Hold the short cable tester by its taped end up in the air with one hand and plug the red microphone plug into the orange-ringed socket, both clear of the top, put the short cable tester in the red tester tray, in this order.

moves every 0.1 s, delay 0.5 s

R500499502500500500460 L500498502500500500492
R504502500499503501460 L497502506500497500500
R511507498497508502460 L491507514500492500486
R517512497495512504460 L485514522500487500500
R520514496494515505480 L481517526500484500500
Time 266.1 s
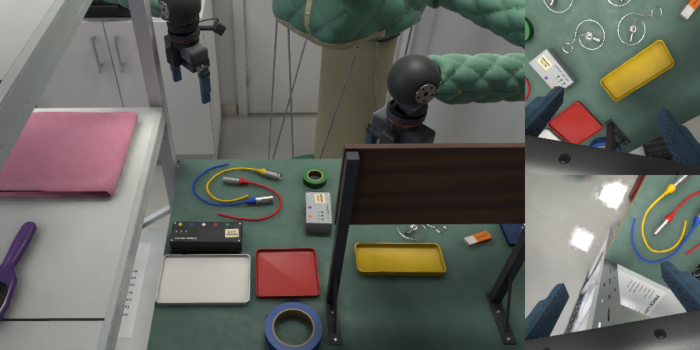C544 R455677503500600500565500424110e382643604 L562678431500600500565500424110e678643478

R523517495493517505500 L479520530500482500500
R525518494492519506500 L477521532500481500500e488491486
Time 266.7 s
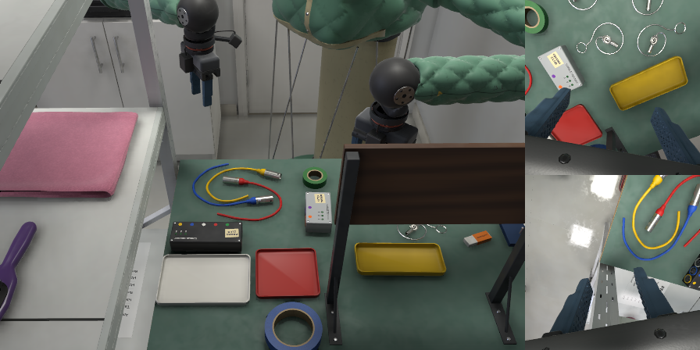C544 R462683501494600494549498413050e384646601 L556685439500600500579500438096e676641477

R517520497494514504500 L479523530500483501500
R514522499495511503500 L481524527500484501500
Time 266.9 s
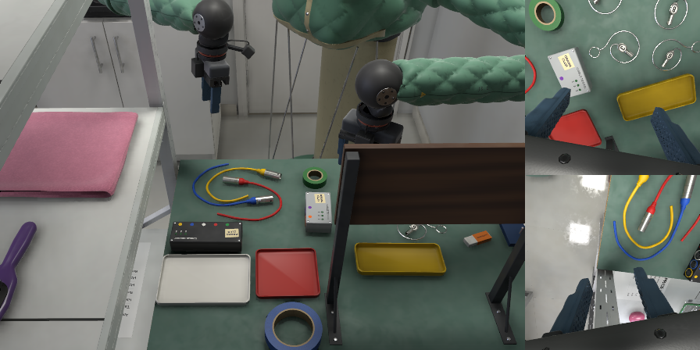C544 R467687500488599490537495407050e387648597 L551690446501600500587500450096e674640474

R510520499496508503500 L485524522500487500500
R508520500498506502500 L488524517500491500500e470470480
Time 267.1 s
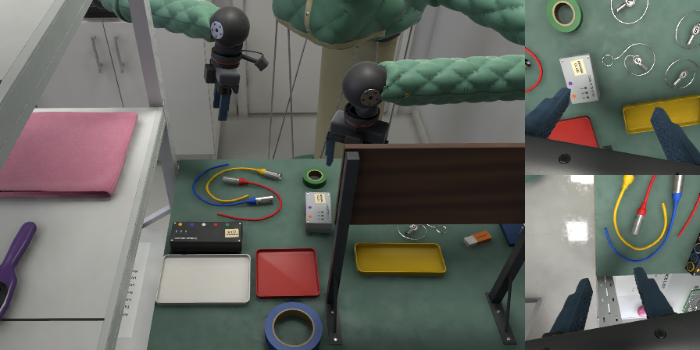C544 R473692498482597486524490403050e390650593 L546695452500600500593500463096e672636471

R505518500499504501500 L493523511500494501500e472472484
R503516501 L497520505
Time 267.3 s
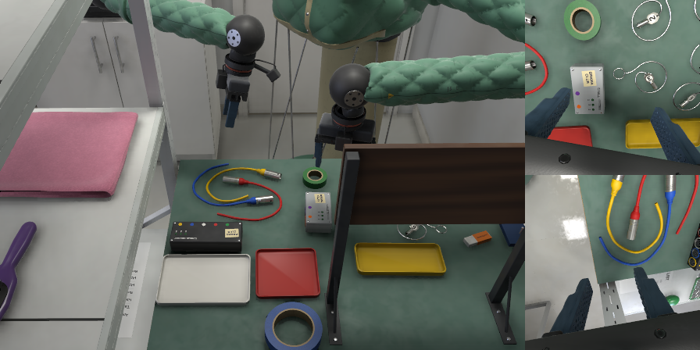C544 R477696497477596484512486402050e393648588 L541700459501600500597499476096e667631467

R501511501499500500500 L500514503
hold
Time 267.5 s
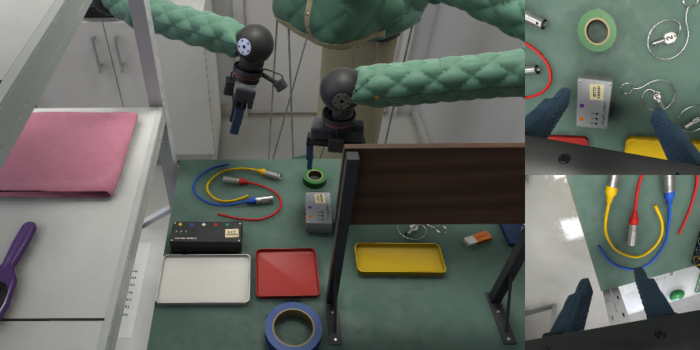C544 R480701497474595482506483402050e395651585 L537706463500600500599500487096e662625463

R500499502
hold
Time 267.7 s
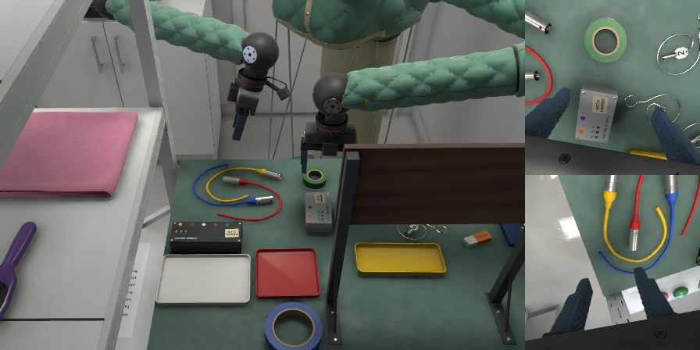C544 R481706496472594483502482402050e397653584 L535711466501600500600499493096e656620458

hold
hold
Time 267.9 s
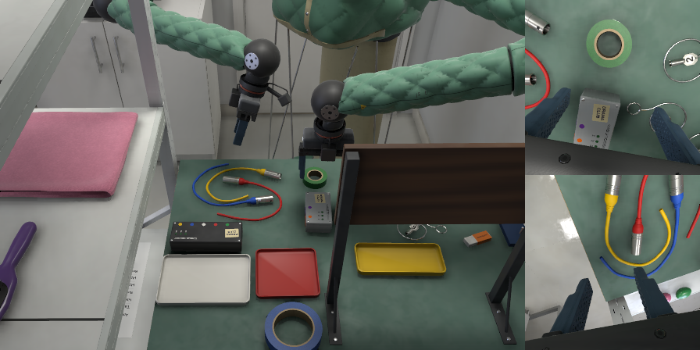C544 R482708496471594483501482402050e398655583 L535715467500600500600500495096e652616456

hold
R500498502 L500497502
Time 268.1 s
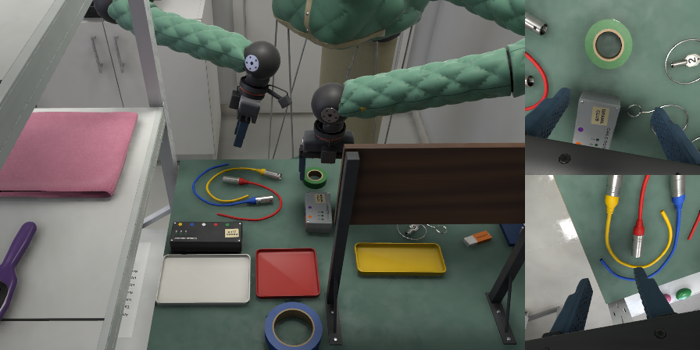C544 R482710496471594482501482402050e398656583 L535716467500600500600500494096e652615456

R500497503
hold
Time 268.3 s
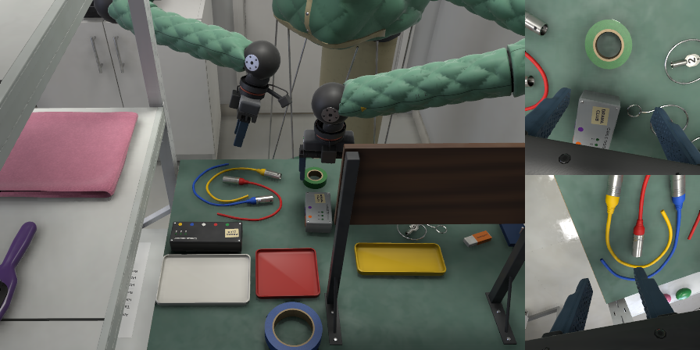C544 R482710496471594482501482402050e398656584 L535716467500600500600500494096e652615456

L501498502
hold
L500500500500500500488
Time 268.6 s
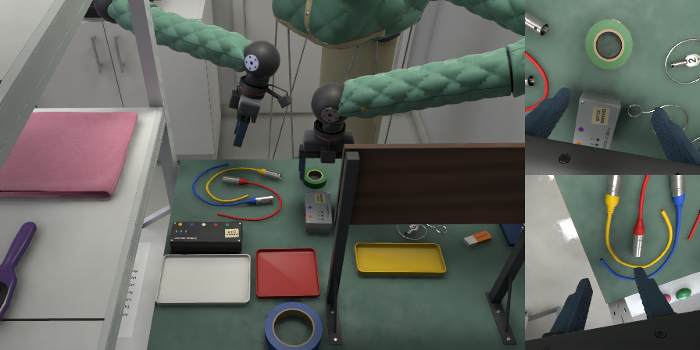C544 R482710496472594482501482402050e398656584 L535716467500600500600500494096e652615456

L497507495
L494515490500499500486
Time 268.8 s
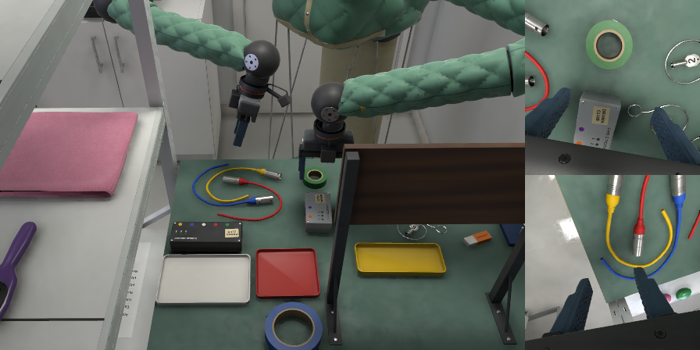C544 R481710496472594482501482402050e398656584 L534716467500600500600500494096e652615456

R500499501 L492521487e462471483
L492522486e459471483
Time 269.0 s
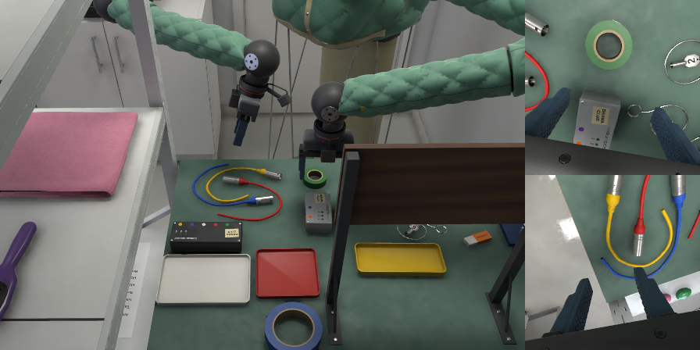C544 R481709496472594482501482402050e398656584 L535716467500600500600500494096e652615456

L494519490e467481487
L498516496e478494491
